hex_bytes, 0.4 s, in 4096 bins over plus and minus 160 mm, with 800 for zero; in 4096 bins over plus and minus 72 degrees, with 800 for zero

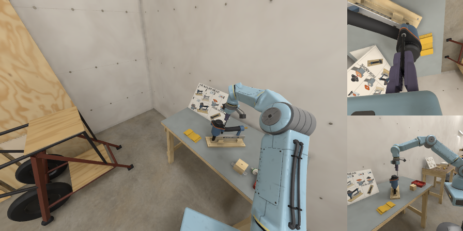R 346 491 577, 0 100 -1, -81 0 -59, 4. Camera 1583, 0 63 78, 100 0 0

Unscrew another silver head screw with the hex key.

7F77CD8037FB7FED0EFFF
